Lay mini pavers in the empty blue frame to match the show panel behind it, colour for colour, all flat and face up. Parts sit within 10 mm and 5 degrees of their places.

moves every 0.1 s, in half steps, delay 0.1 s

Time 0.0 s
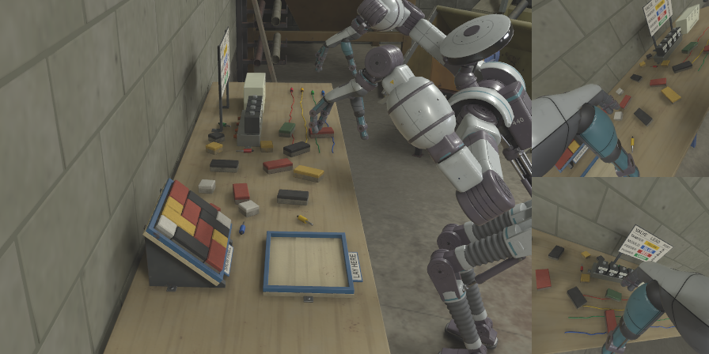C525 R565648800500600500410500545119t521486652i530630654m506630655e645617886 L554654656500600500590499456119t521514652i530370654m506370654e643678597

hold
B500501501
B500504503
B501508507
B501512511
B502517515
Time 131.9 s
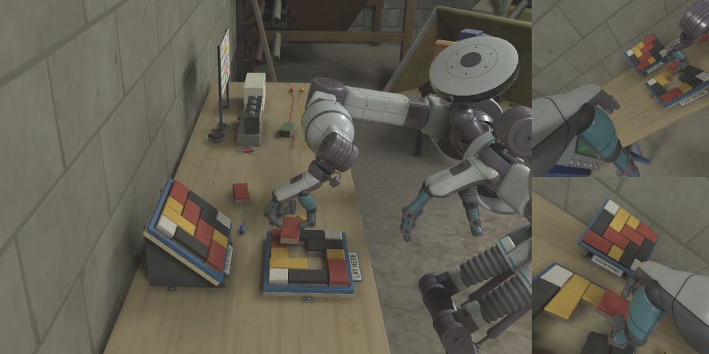C525 R519705604500600501401500510025t525526635i525587636m508555579e548650716 L592654516501600500600499503119t521514652i530370654m506370654e698678505

R518508468e502504479
R509500484498496499500
R504500495
hold
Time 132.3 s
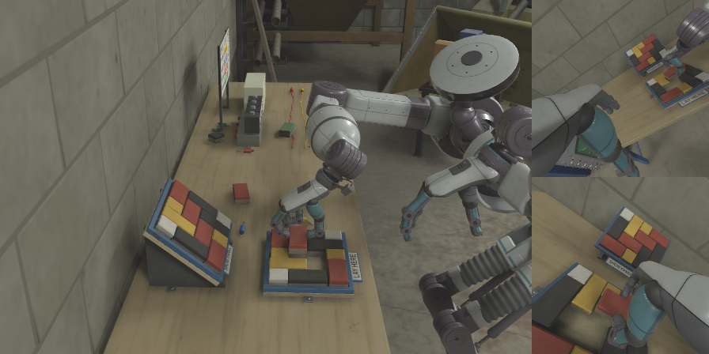C525 R522707596500600500400500503025t525526635i525587636m508555579e549651711 L592654516501600500600499503119t521514652i530370654m506370654e699677505

hold
Rt500514494m500501500
hold
R502494501
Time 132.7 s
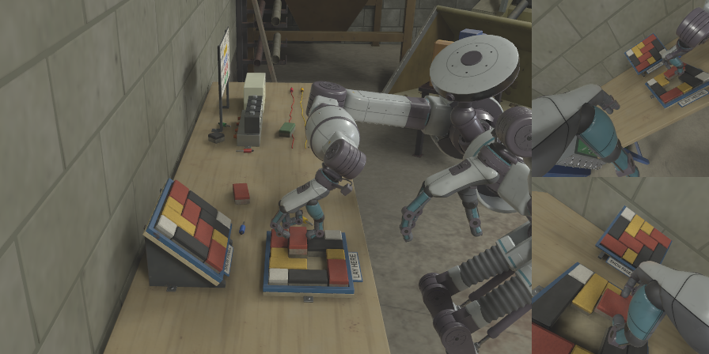C525 R522707596500600500400500503025t525526635i525587636m508555579e549651711 L592654516501600500600499503119t521514652i530370654m506370654e699677505

R502494501
hold
R502494501
hold
hold
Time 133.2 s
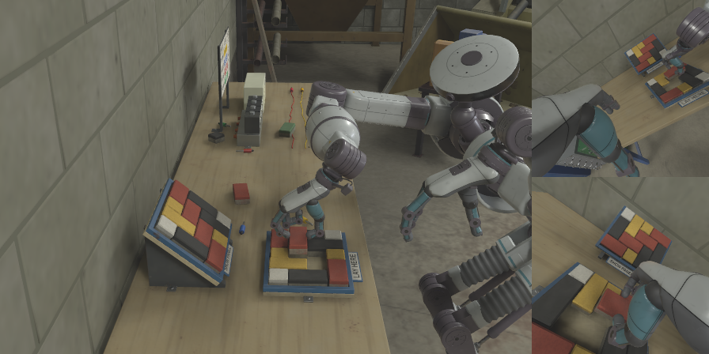C525 R522707596500600500400500503025t525526635i525587636m508556579e549651711 L592654516501600500600499503119t521514652i530370654m506370654e699677505

R502500501498498504500
R504506502495498507500
R506512502
R503512503
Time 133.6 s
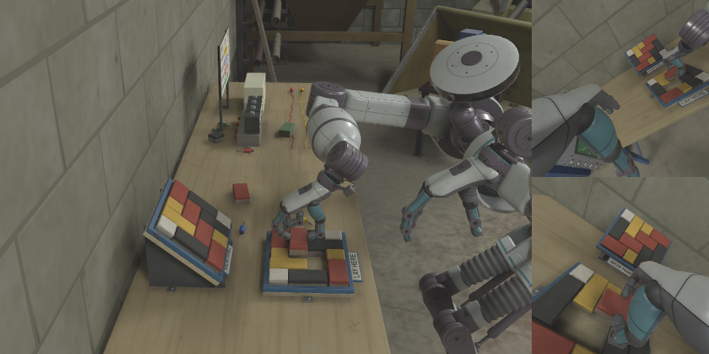C525 R523708596498600498400498502025t525526635i525587636m508556579e548651712 L592654516501600500600499503119t521514652i530370654m506370654e699677505

R500516500
R500520500
R500520500e499506497
R502516501
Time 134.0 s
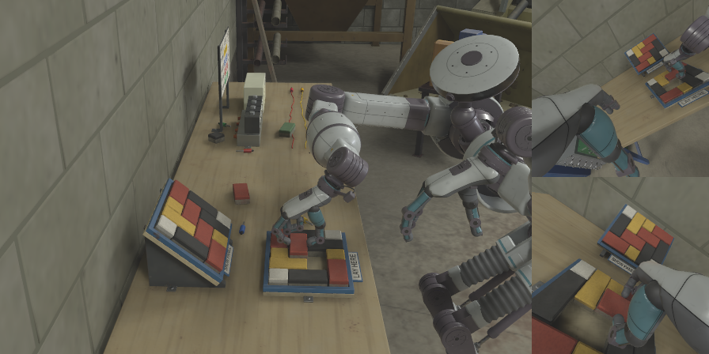C525 R523713596497600498400498502025t525526635i525587636m508556579e548654713 L592654516501600500600499503119t521514652i530370654m506370654e699677505

R502506501
hold
hold
hold
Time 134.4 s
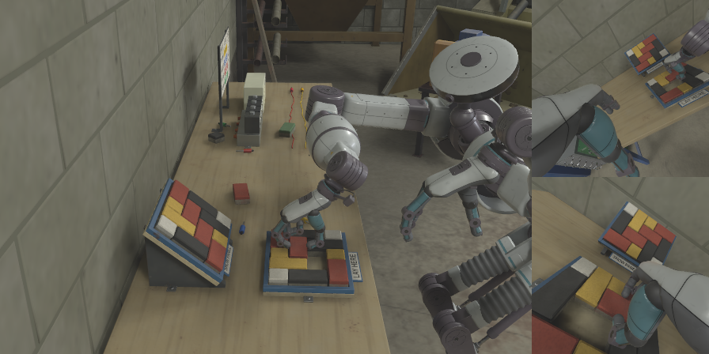C525 R523715597497600498400497502025t525526635i525587636m508556579e548655713 L592654516501600500600499503119t521514652i530370654m506370654e698678505

R500500500t500511496i502489496
R500498500t500504499i501496499
Rt500499500i500501500
hold
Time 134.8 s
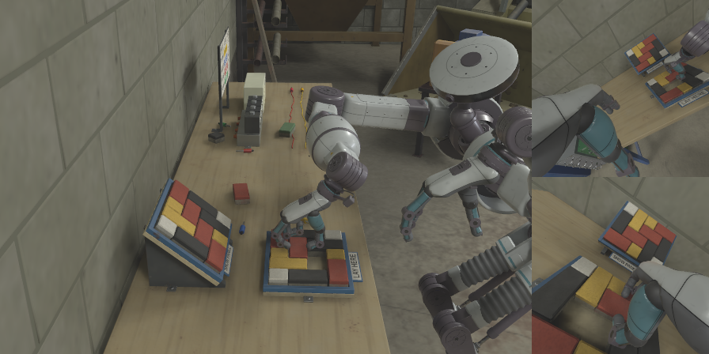C525 R523715596497600497400497502024t525527635i525586636m508556579e548655713 L592654516501600500600499503119t521514652i530370654m506370654e698678505

Rt500496500i499506500m500499505
Rt499494504i499507501m500500507
Rt496492509i498509506m500500507
Rt495491514i497507510m500500507
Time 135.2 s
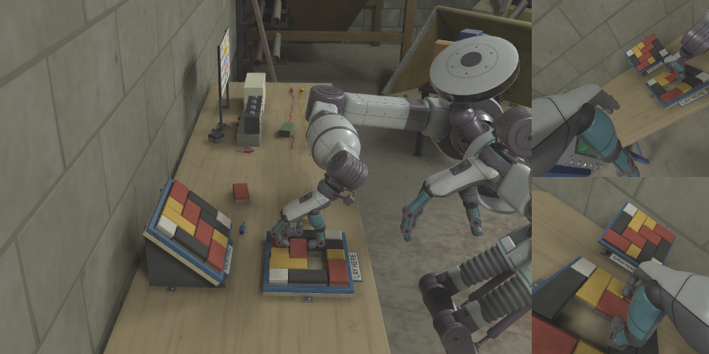C525 R523715597497600498400497502031t524522637i524592637m508556584e548655713 L592654516501600500600499503119t521514652i530370654m506370654e698678505

Rt497490514i497510515m500499506
Rt497492510i498506513m500499505
Rt498493505i499507510m500499503
Rt499498502i500509506
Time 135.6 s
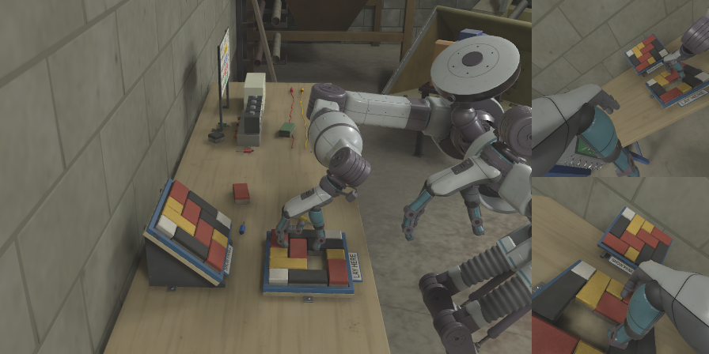C525 R523712596495600497400495502043t521511653i522595652m508555591e548654712 L593654516500600500600500503119t521514652i530370654m506370654e698677505

Rt498498500i500513504m500500501
R495528502502500494500t499501498i500515502
Rt502500498i499516500
R490530502t502499498i499515498
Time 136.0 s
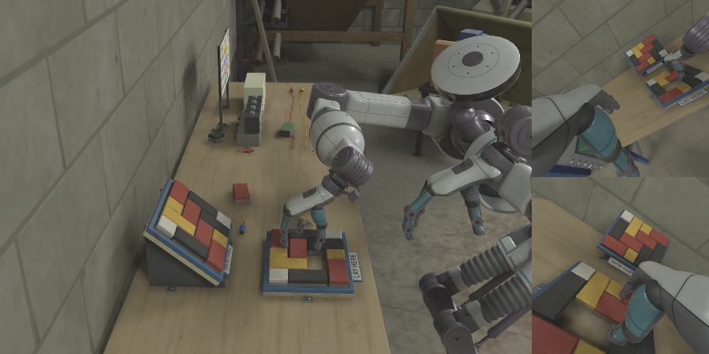C525 R524711596493600496400493502045t522511653i522599657m508554593e548653713 L593654516500600500600500503119t521514652i530370654m506370654e698678505

Rt501499500i499514498
Rt499500501i499512498
Rt498501501i499510498
Rt499502501
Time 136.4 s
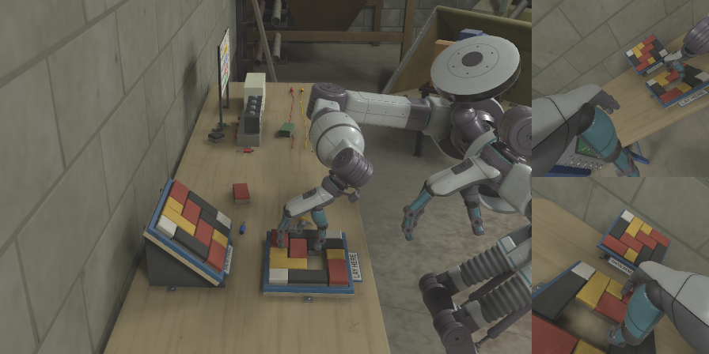C525 R524712596493600497400493502051t522510653i521607656m508554593e548653713 L593654516500600500600500503119t521514652i530370654m506370654e698678505

Ri500505499
Ri500502499
Rt499501500i500500499
Rt498501500i500498500
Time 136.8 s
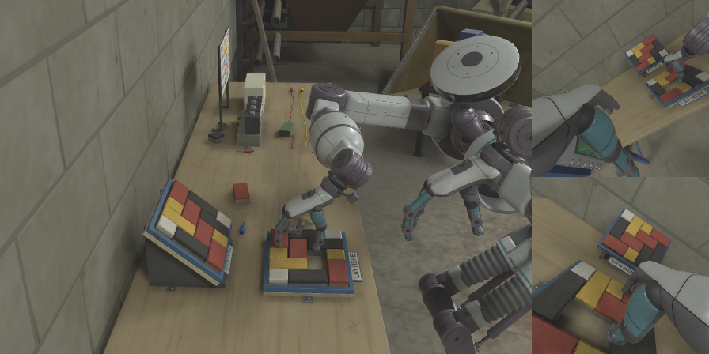C525 R523712596493600497400493502052t522511653i521612654m508554593e548653713 L593654516500600500600500503119t521514652i530370654m506370654e698678505

Ri500496501
Ri500495502
Rt498501500i500494502
Ri500493502
R497520503t498501500i501492501
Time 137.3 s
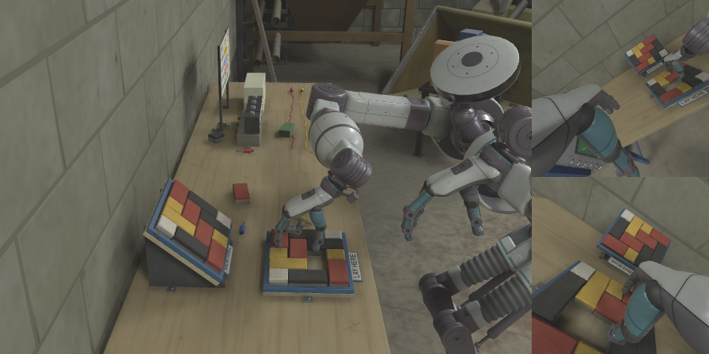C525 R523712596493600497400493502051t522512653i521611654m508554593e548653713 L593654516500600500600500503119t521514652i530370654m506370654e698678505

R497510503i501491500
R497498503i501490500
R494476508t497501500i500490500
R491458520t497500499i501493500e501478522
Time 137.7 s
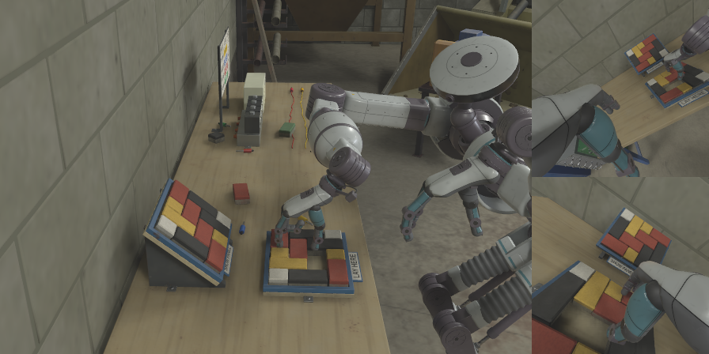C525 R523711597495600497400495502046t522512654i522603655m508554593e548653713 L592654516501600500600499503119t521514652i530370654m506370654e698678505

R479454550502498496500i500501500e501472550
R468468576501496498500t501499500i500504500e498484577
R456486594501494498500e498498599
R452498599e500504602
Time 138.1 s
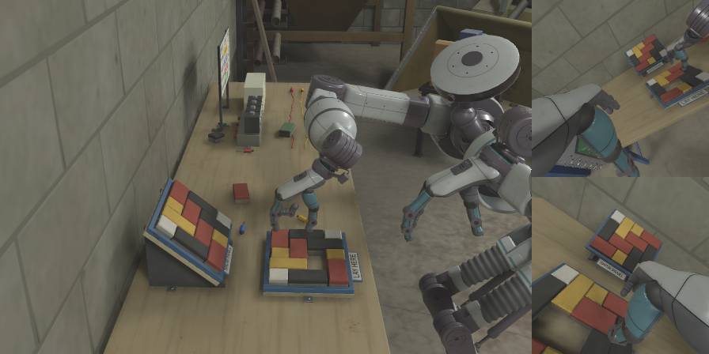C525 R518703608496600498400496501046t520512653i522602655m508554593e548649722 L593654516501600500600499503119t521514652i530370654m506370654e699677505

R451500601501496498500t501500500i500501500e505504602
R456502601502496496500e508508599
R455500602501494498500e513510599
R453500602501496498500e517508598
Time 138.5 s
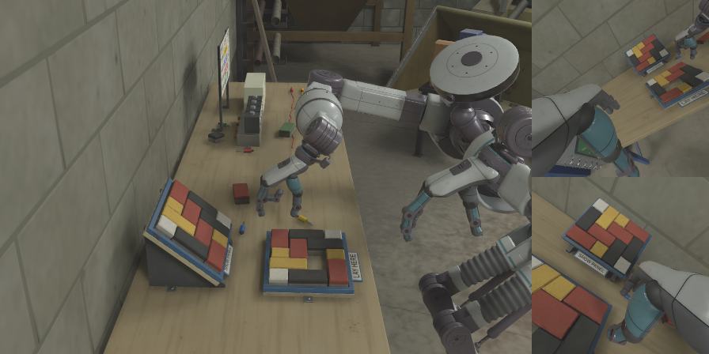C525 R507703631498600498400498496047t521512653i522604655m508554593e549651748 L592654516501600500600499503119t521514652i530370654m506370654e699677505

R451500601501496498500e519508588
R454502600503496499500e523510590
R454498600502496501500e526510587
R453500602501496498500e529508581
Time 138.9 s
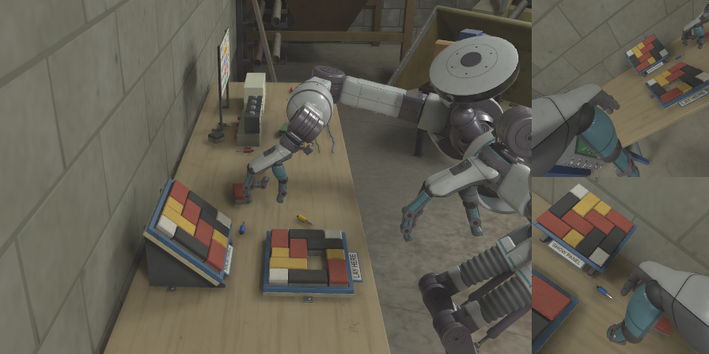C525 R499703650498600499400498493047t521512653i522604655m508554593e553652762 L592654516501600500600499503119t521514652i530370654m506370654e698678505

R453500602501496498500
R454504600501496498500
R454506598500496500500
R457510592500496500500e532510563
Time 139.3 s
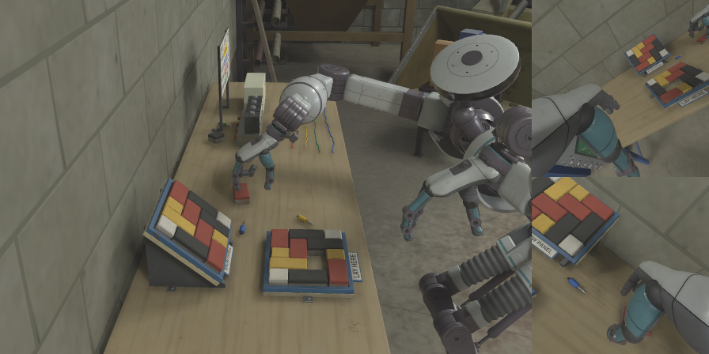C525 R489703670499600499400499490047t521512653i522604655m508554593e559655779 L592654516501600500600499503119t521514652i530370654m506370654e699677505

R464514580502496501500
R470514566502496501500
R478518547
R484518532
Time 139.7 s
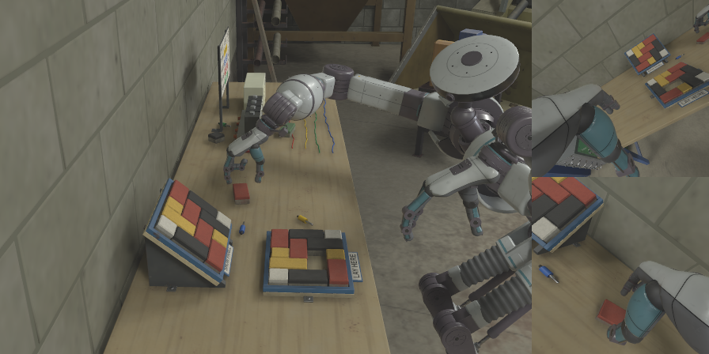C525 R482706686499600500401499488047t521512653i522604655m508554593e564657790 L592654516501600500600499503119t521514652i530370654m506370654e699677505

R491510516
hold
R500500500
hold
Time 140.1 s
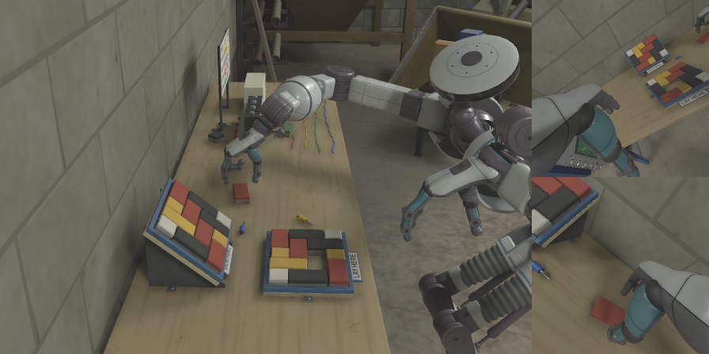C525 R480708689499600500401499488047t521512653i522604655m508554593e566659792 L592654516501600500600499503119t521514652i530370654m506370654e699677505

hold
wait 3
R500502500
hold
hold
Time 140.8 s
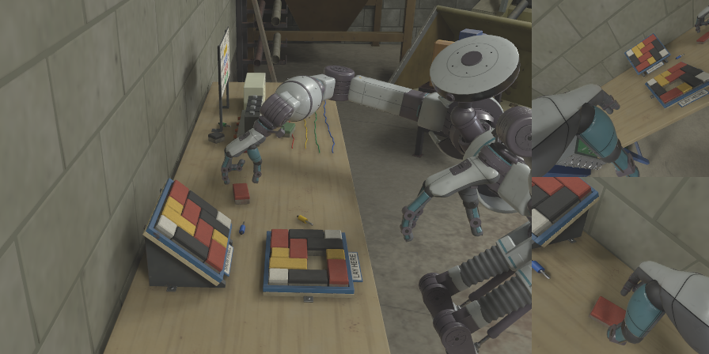C525 R480708689499600500401499488047t521512653i522604655m508554593e566659792 L592654516501600500600499503119t521514652i530370654m506370654e699677505

hold
R498522499t500502497i500497495
R498546499t501506490i501494489e496520498
R498558499501498498500t502510483i502492484e496522498
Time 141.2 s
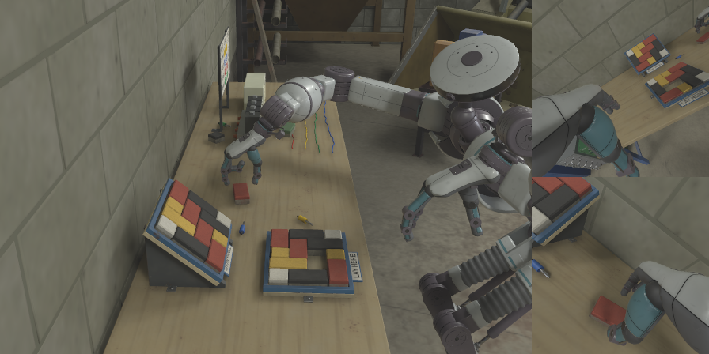C525 R480711689499600500401499488044t522513652i522601652m508554593e566660792 L592654516501600500600499503119t521514652i530370654m506370654e699677505

R500550500t502509483i502492485e499518502
R500530500t501508489i502491491
R502516501t501508496i502491497
Rt500508499i501494499
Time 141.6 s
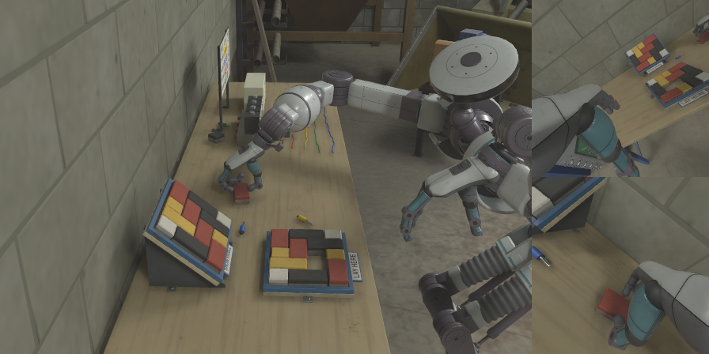C525 R480720689500600500401500487026t524525634i525589635m508554593e565664792 L592654516501600500600499503119t521514652i530370654m506370654e698678505

Rt500496502i500499500
Rt500501501i501495498m500500499
Rt500506499i501490496m500499496
Rt501512498i502488496
